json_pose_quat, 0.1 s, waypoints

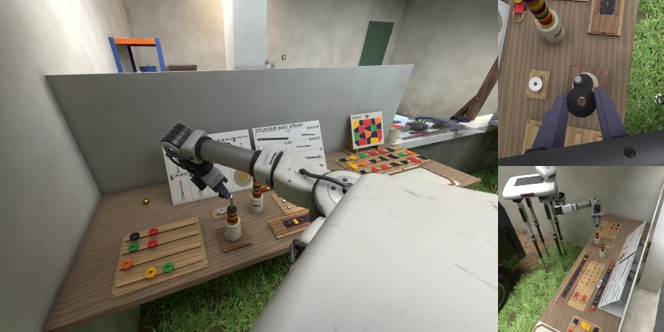R 602 -401 1013, -9 -46 -88, -98 18 0, 31. Base. Head -51 30. Camera 227 -70 1392, 55 -67 -50, -77 -63 0
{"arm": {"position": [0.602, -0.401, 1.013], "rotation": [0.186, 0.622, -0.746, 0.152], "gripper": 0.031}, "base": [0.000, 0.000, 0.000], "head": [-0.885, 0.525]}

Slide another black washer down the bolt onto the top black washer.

{"arm": {"position": [0.600, -0.412, 1.012], "rotation": [0.184, 0.621, -0.746, 0.155], "gripper": 0.027}, "head": [-0.877, 0.526]}
